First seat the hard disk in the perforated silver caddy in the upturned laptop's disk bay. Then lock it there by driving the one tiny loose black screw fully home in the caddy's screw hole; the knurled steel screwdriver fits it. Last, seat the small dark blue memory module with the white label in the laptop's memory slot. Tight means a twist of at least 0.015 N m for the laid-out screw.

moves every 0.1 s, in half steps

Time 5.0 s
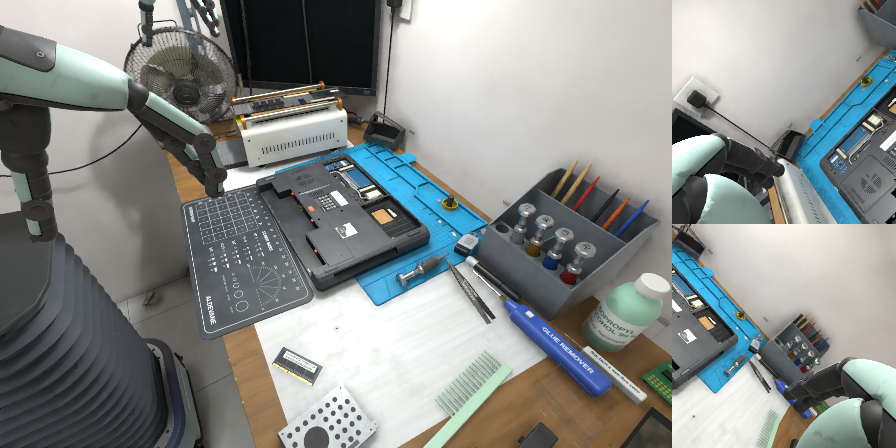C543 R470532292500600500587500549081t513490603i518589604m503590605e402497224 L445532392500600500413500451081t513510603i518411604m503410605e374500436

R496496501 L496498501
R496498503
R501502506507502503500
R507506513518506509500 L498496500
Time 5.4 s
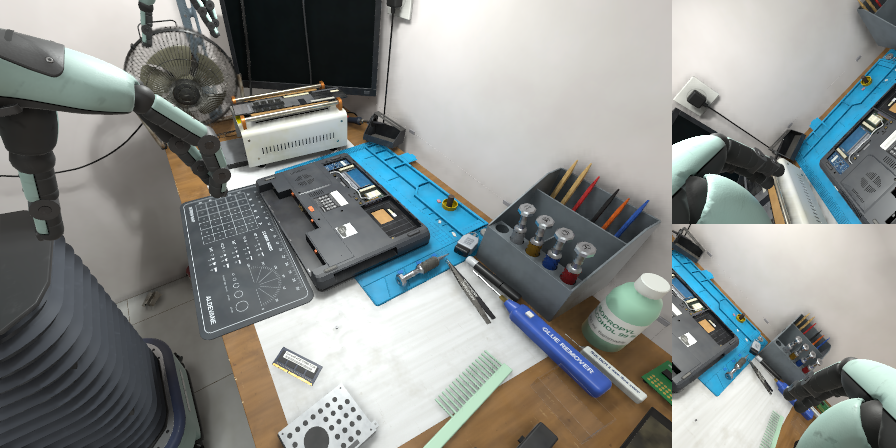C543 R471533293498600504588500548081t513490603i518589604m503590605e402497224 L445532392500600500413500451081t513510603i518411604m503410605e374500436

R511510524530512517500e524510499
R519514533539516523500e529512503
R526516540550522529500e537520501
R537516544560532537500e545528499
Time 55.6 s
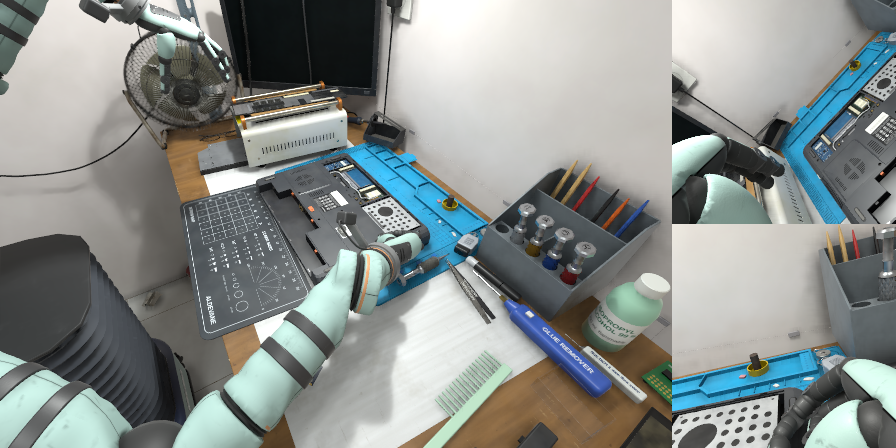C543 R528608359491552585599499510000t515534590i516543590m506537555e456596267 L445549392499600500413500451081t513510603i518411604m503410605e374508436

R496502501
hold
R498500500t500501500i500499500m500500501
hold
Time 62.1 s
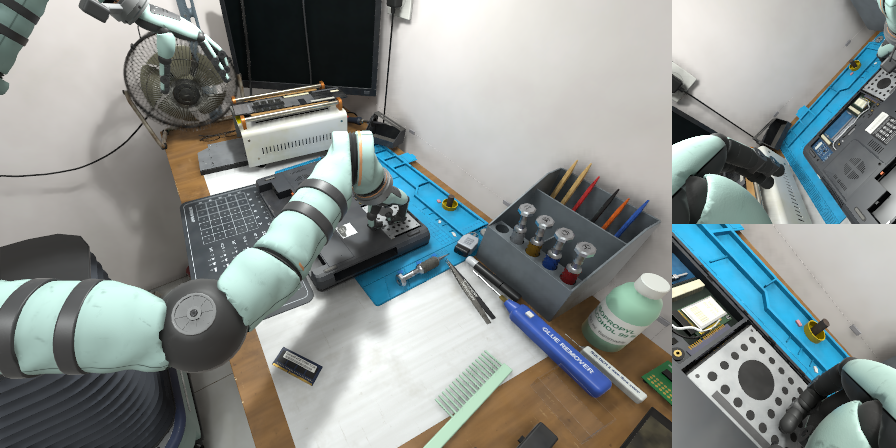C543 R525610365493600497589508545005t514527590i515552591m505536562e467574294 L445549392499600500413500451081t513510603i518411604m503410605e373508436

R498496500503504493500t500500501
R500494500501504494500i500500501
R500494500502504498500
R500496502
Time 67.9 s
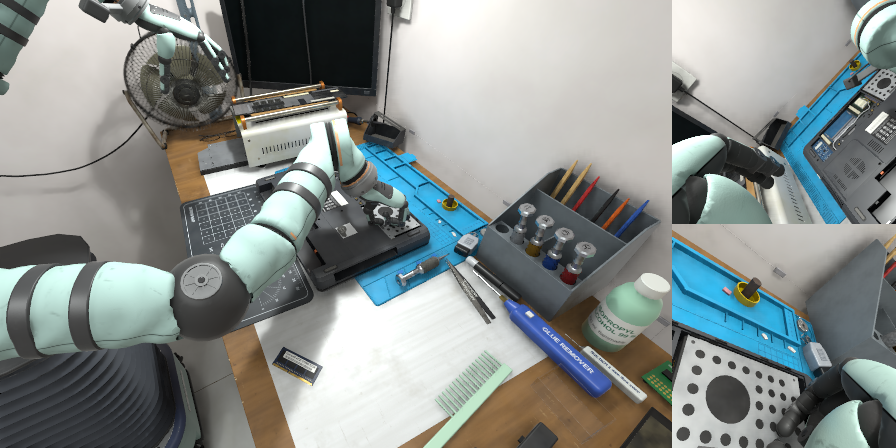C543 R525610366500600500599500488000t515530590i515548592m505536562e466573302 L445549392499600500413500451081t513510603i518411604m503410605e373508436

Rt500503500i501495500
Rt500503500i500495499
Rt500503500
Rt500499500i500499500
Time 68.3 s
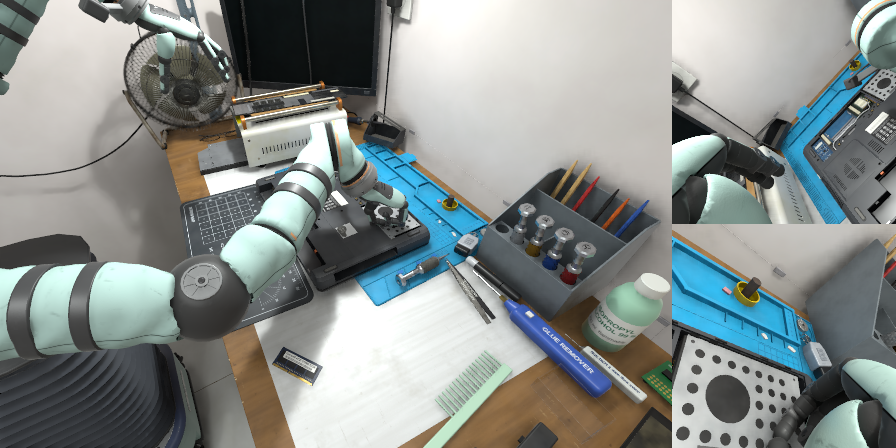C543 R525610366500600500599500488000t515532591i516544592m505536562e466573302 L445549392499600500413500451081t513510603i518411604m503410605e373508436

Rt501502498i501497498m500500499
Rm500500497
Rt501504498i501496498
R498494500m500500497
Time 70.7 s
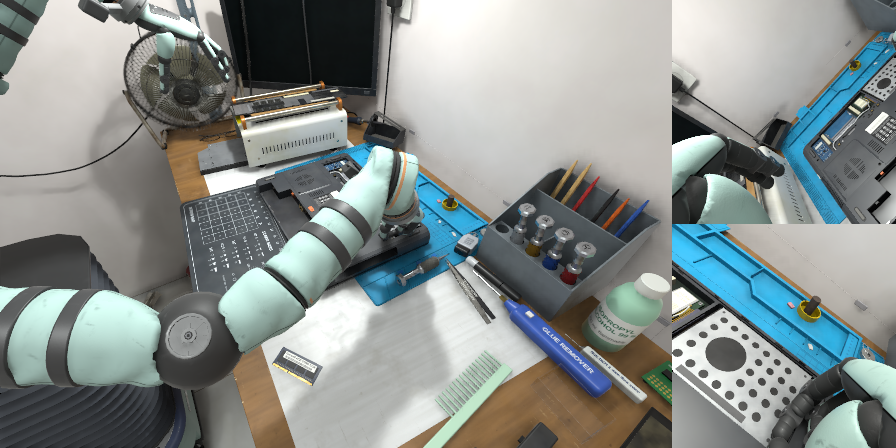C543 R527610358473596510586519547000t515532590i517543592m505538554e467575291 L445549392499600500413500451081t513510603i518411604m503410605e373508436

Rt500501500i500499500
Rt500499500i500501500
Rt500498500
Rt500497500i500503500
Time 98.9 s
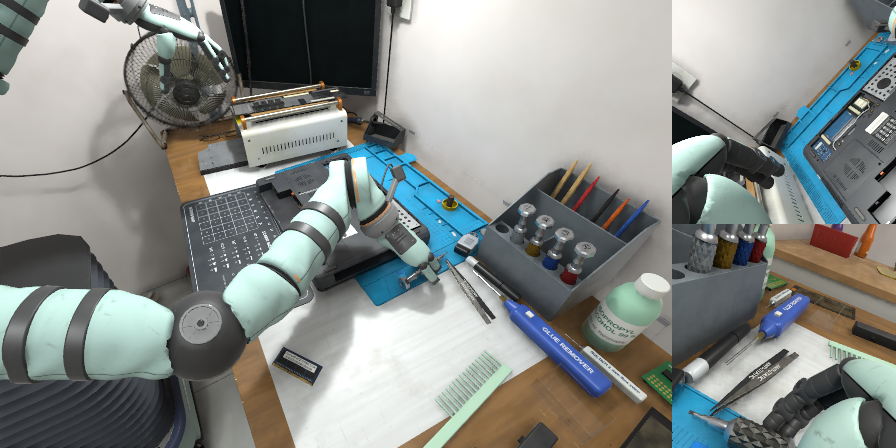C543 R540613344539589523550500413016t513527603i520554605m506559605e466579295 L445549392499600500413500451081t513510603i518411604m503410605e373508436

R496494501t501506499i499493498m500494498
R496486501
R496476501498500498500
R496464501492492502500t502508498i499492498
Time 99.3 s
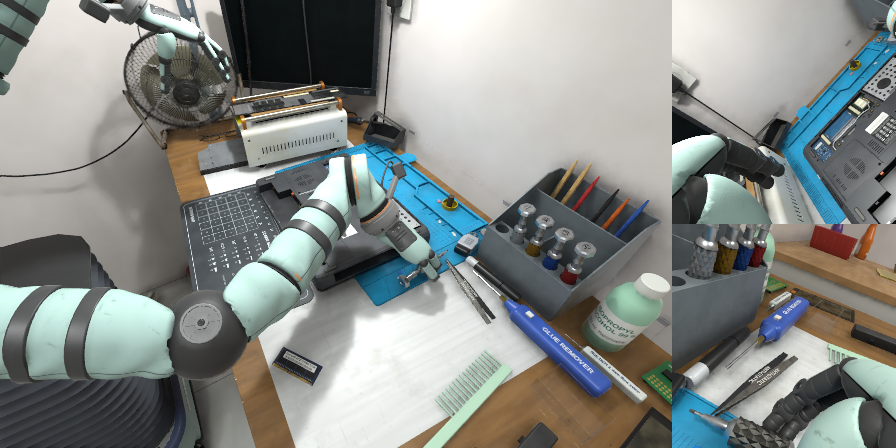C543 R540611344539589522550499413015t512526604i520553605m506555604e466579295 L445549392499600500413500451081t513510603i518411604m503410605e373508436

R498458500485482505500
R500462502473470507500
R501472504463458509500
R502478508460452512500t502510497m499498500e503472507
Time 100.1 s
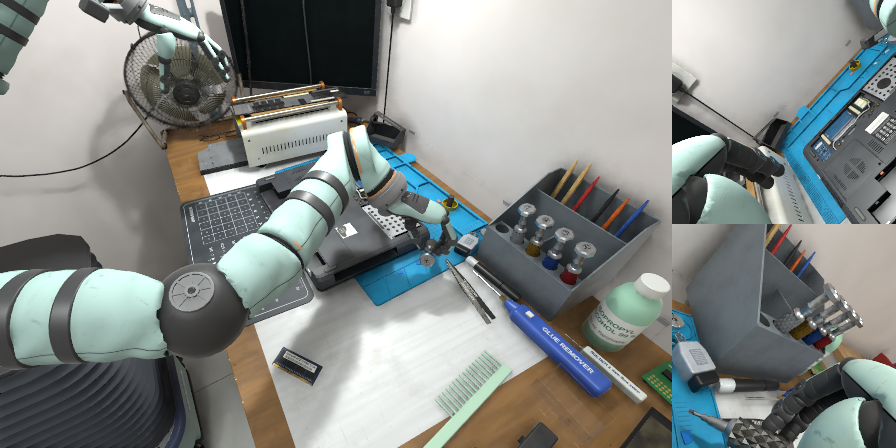C543 R541601346520597488591477467014t512527604i520552605m505555605e468569296 L445549392499600500413500451081t513510603i518411604m503410605e373508436

R499482506456448513500
R499482506456448513500
R499482506456448513500
R497484507456450513500
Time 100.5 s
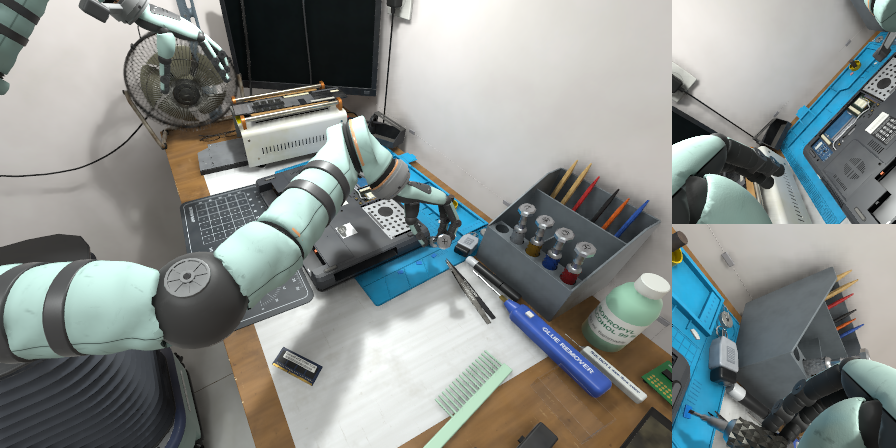C543 R541598346521591463598483513014t513527604i520552605m505555605e468565296 L445549392499600500413500451081t513510603i518411604m503410605e373508436

R497486507458452512500
R496490509467462510500
R494498509477472508500
R492502510487484505500
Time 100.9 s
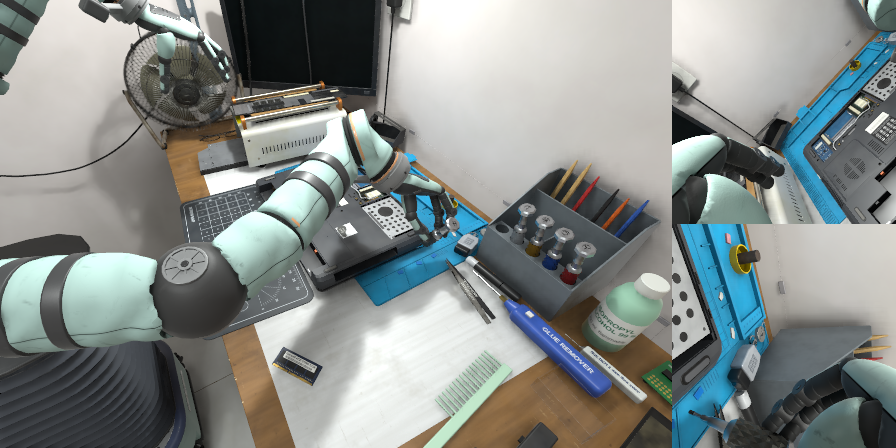C543 R541597348527581448590498544014t513527604i520552605m505555605e468563298 L445549392499600500413500451081t513510603i518411604m503410605e373508436

R493502505
R494498503e500496510
R496496501500500500500
hold
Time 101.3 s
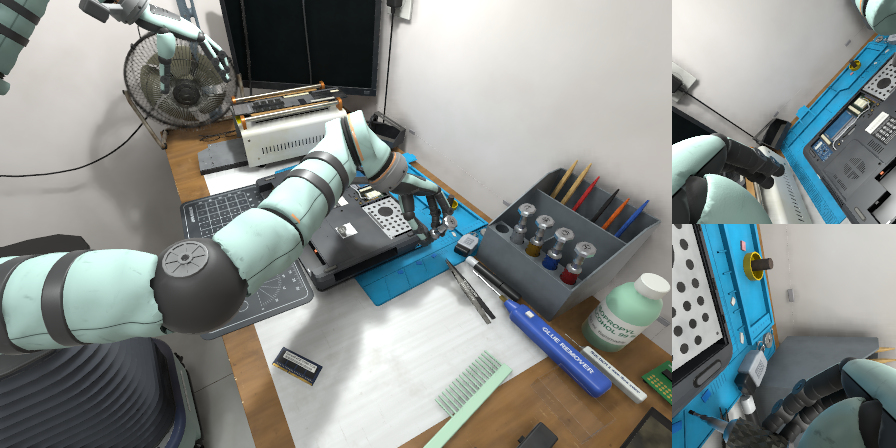C543 R541597349528580446589500546014t513527604i520552605m505555605e468563298 L445549392499600500413500451081t513510603i518411604m503410605e373508436

R496496499
Rt503509498
R494494501507500503500t503507498i499494498m501499500
R491492506514500508500t502506498i499495498
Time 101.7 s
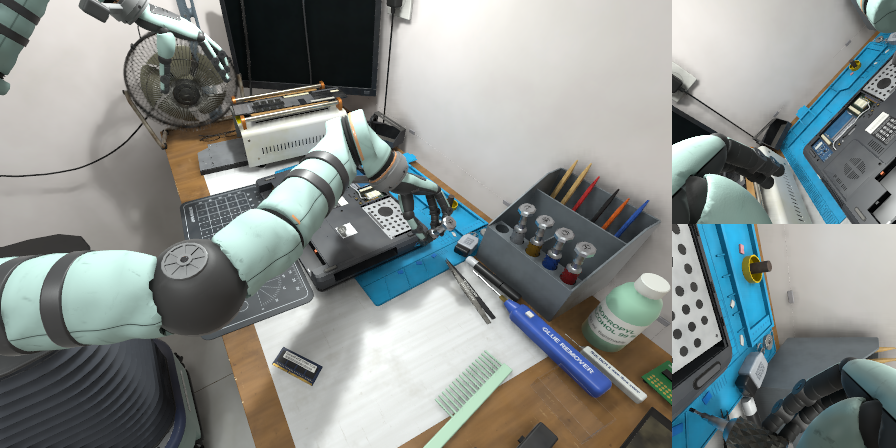C543 R541597349526582449589500546015t513526604i520552605m505555605e468563298 L445549392499600500413500451081t513510603i518411604m503410605e373508436

R491492508520500510500t502505499m500500501
R491492508525500512500t501505499i499496499
R492490510529500515500t501504499m500499499
R491490508530500517500
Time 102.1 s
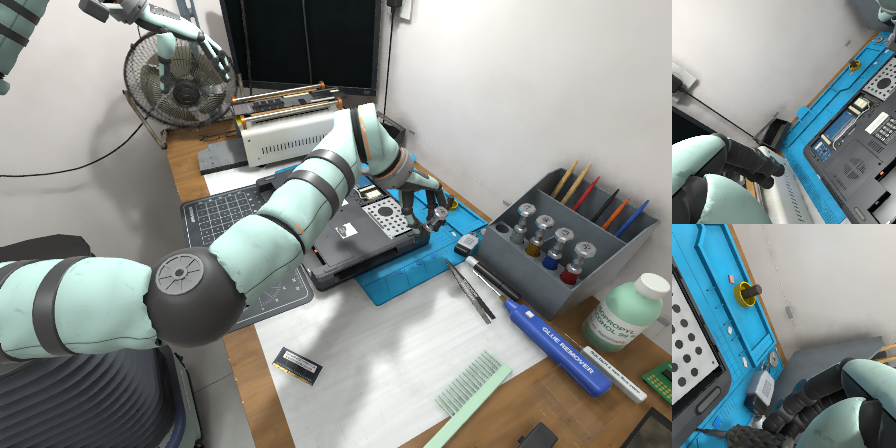C543 R539596352517593467589500546015t514526604i519552605m505555605e468563295 L445549392499600500413500451081t513510603i518411604m503410605e373508436

R493492505530500517500t501503499
R495492505532500516500i500496499
R494492503532500516500
R494492503531500514500
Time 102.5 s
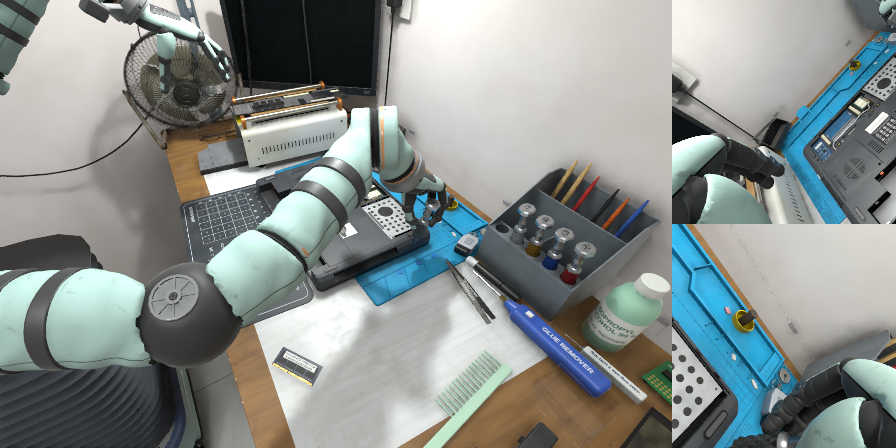C543 R538596354505599490589500546014t514526604i520551605m506554604e469563291 L445549392499600500413500451081t513510603i518411604m503410605e373508436

R494494503529500515500
R494494503525500513500
R494496503520500510500
R496496501516500507500
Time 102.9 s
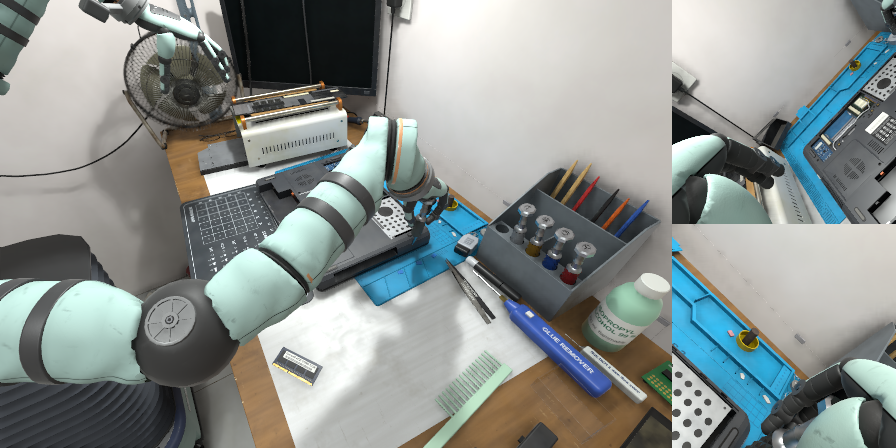C543 R537596355496600508589500546014t514526604i520551605m506554604e468565288 L445549392499600500413500451081t513510603i518411604m503410605e373508436

hold
R496496501
hold
hold
hold
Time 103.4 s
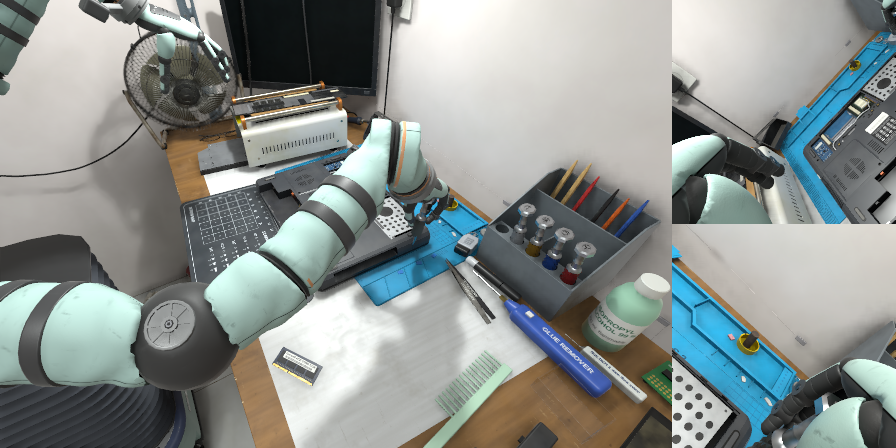C543 R537596355495599509589500546014t514526604i520551605m506554604e468566287 L445549392499600500413500451081t513510603i518411604m503410605e373508436

R498488498t500506499i499496499
R497478496500498500500m500499500
R495466497500496500500t501507498
R493458497500490498500i499495498m500498500
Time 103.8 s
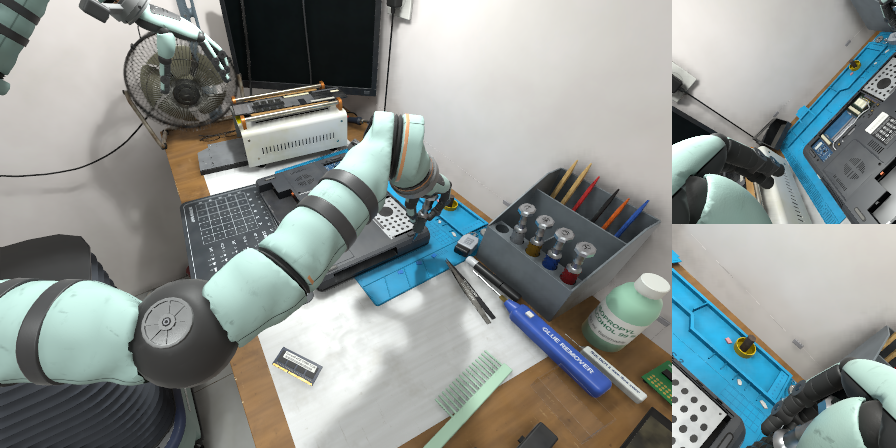C543 R537592355495599509588500548013t513527604i520551605m506555605e468564287 L445549392499600500413500451081t513510603i518411604m503410605e373508436

R490462500497474496500
R484474503497460496500m499497499
R479484508497448496500
R475490509497442494500
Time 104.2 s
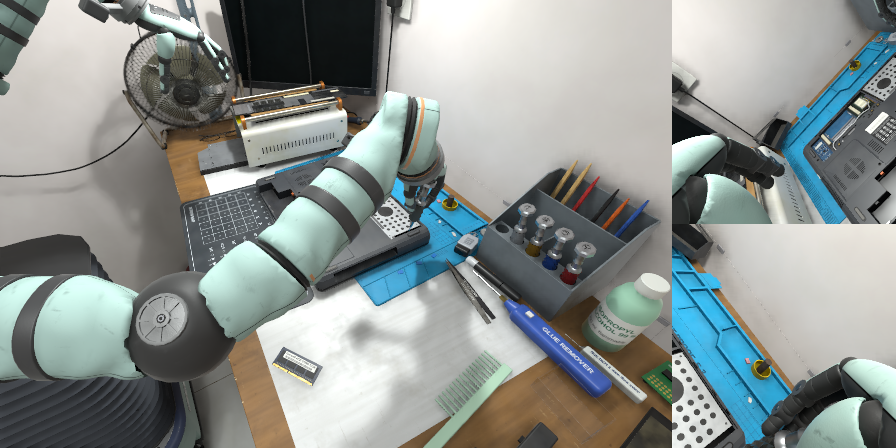C543 R535587355495600506571499571012t514527604i519550605m505554605e469563288 L445549392499600500413500451081t513510603i518411604m503410605e373508436

R473490509497440494500
R473490509497438494500
R475492509497440494500
R477496508497446494500
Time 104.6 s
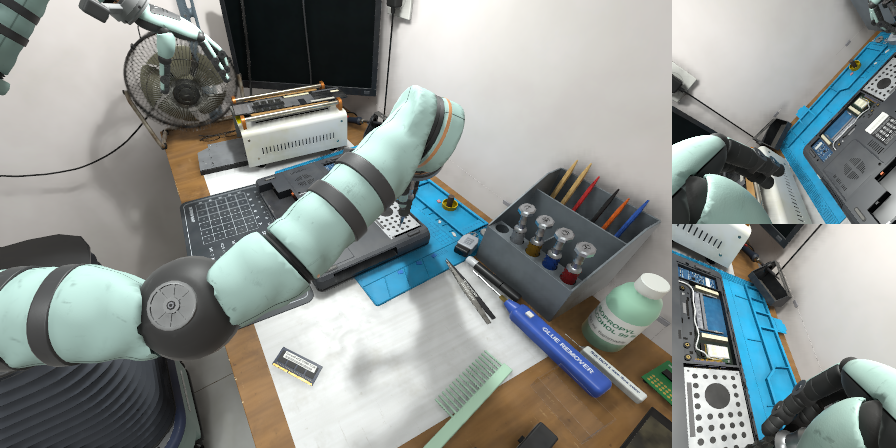C543 R530585357498600502531498595012t514528604i519550605m505554604e468562293 L445549392499600500413500451081t513510603i518411604m503410605e373508436

R481502508497458496500
R485508505498472498500
R490510500498486498500t499506499m501499500
R494508499
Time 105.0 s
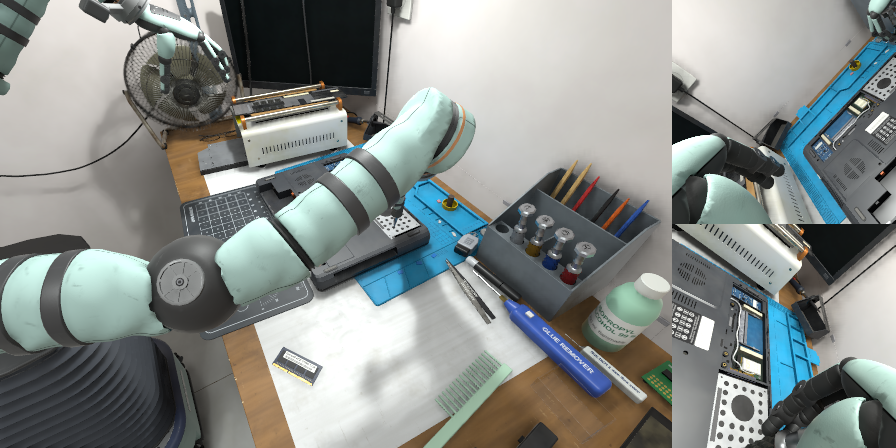C543 R528588359500600500508500600012t514528604i519550605m505554605e468562298 L445549392499600500413500451081t513510603i518411604m503410605e373508436

hold
hold
Rt501507498i500495499m500497499
hold
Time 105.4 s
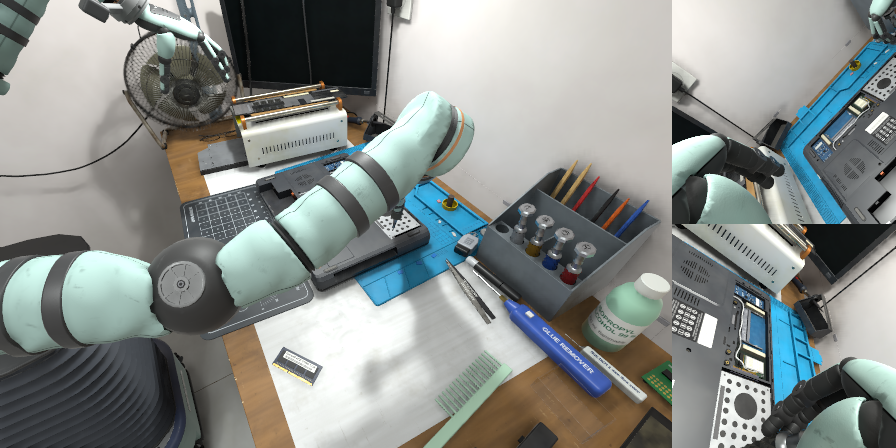C543 R528589359500600500508500600012t513528604i520550605m506554605e468562298 L445549392499600500413500451081t513510603i518411604m503410605e373508436

hold
hold
R494496499
R493496497
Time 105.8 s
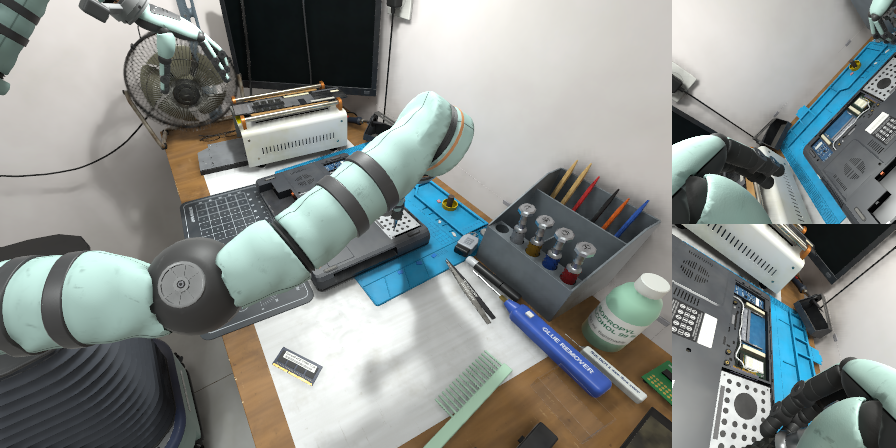C543 R528589359500600500508500600011t513528604i520549605m506554605e468563298 L445549392499600500413500451081t513510603i518411604m503410605e373508436

hold
hold
hold
R494498499502500498500
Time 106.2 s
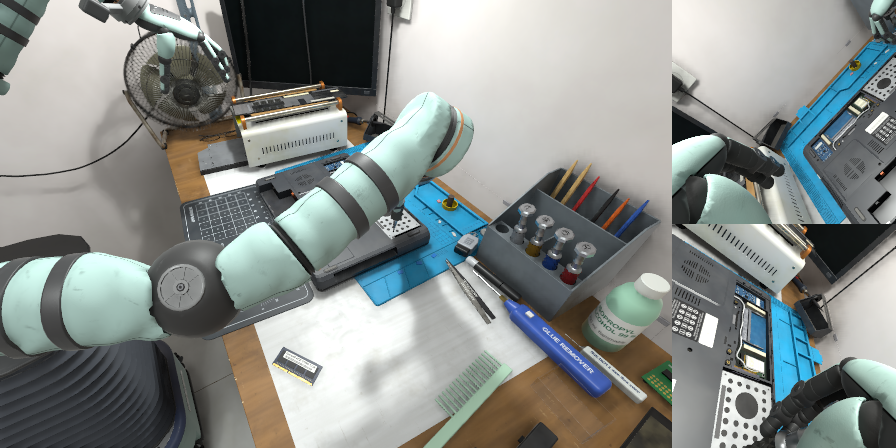C543 R527589358500600500508500600011t513528604i520549605m506554605e468563297 L445549392499600500413500451081t513510603i518411604m503410605e373508436

R493500497506500497500
R493502495507500497500
R493504495509500496500
R495504495507500497500e499510484
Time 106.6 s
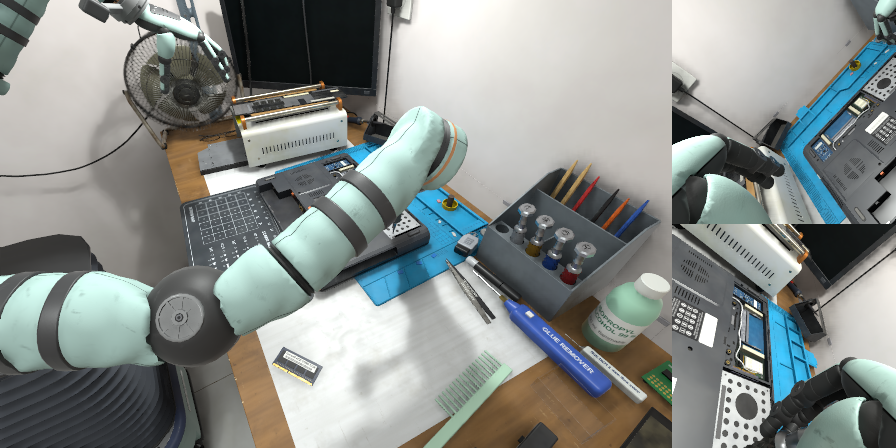C543 R527590358503600506508494599011t513528604i520549605m506554605e468567292 L445549392499600500413500451081t513510603i518411604m503410605e373508436

R495502497506500497500
R496500499
hold
R496498501
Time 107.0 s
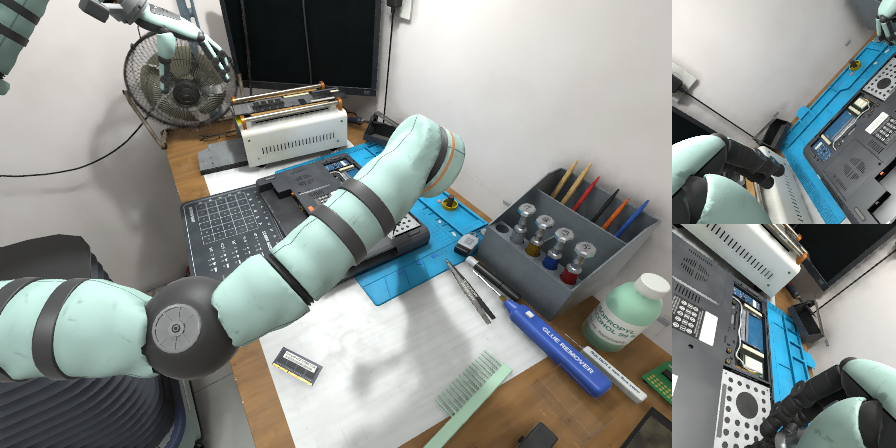C543 R527591358504600508508492599011t513528604i520549605m506554605e468567290 L445549392499600500413500451081t513510603i518411604m503410605e373508436

Rt502507498
hold
hold
R496498499
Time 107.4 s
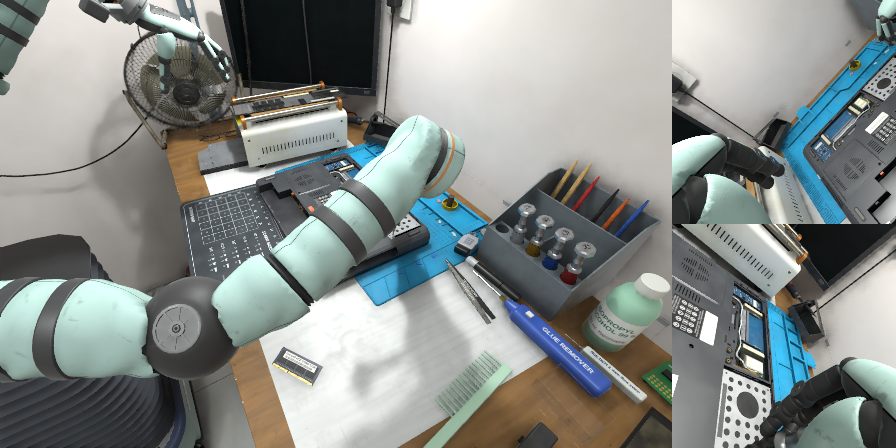C543 R527591358504600508508492599011t514528604i520549605m506554605e468568290 L445549392499600500413500451081t513510603i518411604m503410605e373508436

R496500499
R496502499
R496504499500502500500
R496502501500510500500
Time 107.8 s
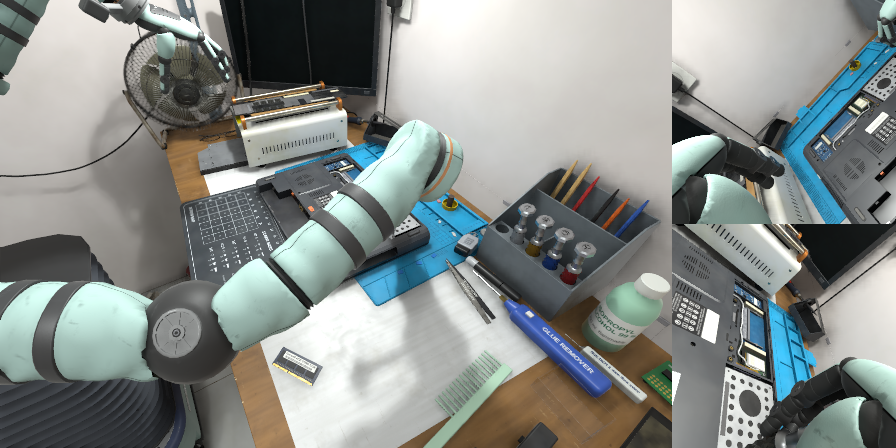C543 R527592357504600508510492599011t514528604i520549605m506554605e468568289 L445549392499600500413500451081t513510603i518411604m503410605e373508436

R496500501500524500500
R498500500500554500500
R498500500500582500500
R496500501500594500500
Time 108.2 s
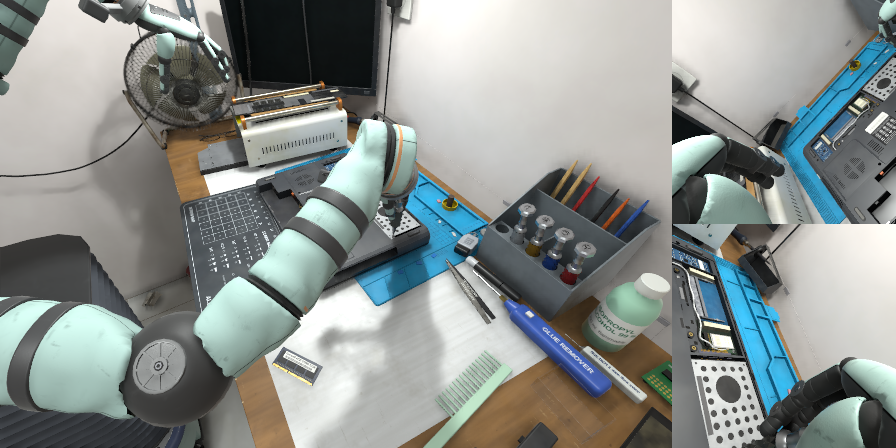C543 R527593358507600505554493584011t514528604i520549605m506554605e468569281 L445549392499600500413500451081t513510603i518411604m503410605e373508436

R494500503500596500500
R497500505500596498500
R499500504500596498500
R499498504500596500500
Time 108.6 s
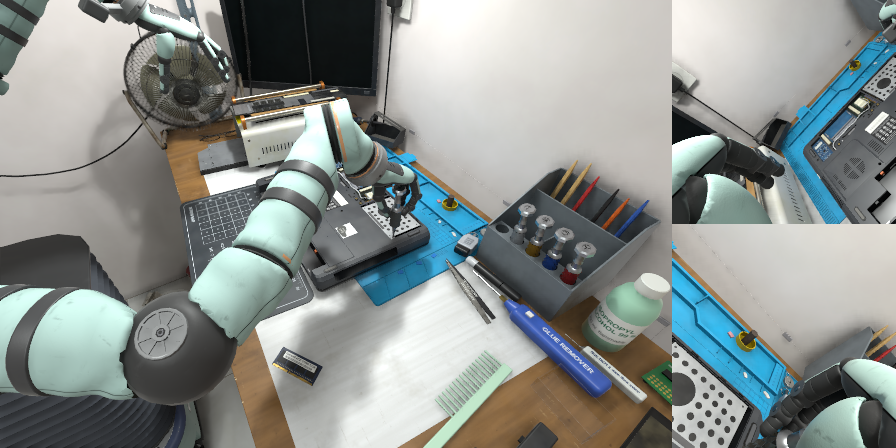C543 R527593358508600499596493526011t514528604i520549605m506554605e468565284 L445549392499600500413500451081t513510603i518411604m503410605e374508436

R501498504500596500500
R501498504498598498500
R500498502498598498500
R500498502498594498500
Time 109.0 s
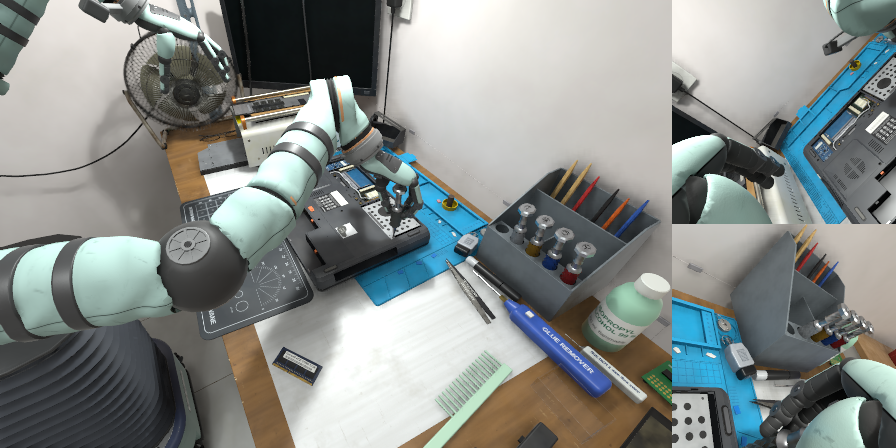C543 R528593359504600495589494455011t514528604i520549605m506554605e467563304 L445549392499600500413500451081t513510603i518411604m503410605e374508436

R500498500498586498500
R496498499498558498500
hold
hold
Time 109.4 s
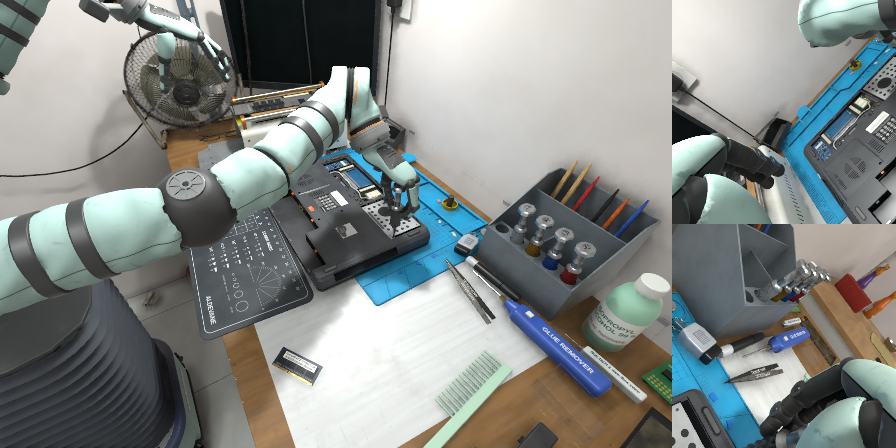C543 R528592359502600492569493428011t514528604i520549605m506554605e462559322 L445549392499600500413500451081t513510603i518411604m503410605e373508436

R495498495500500498500
hold
hold
R493494497
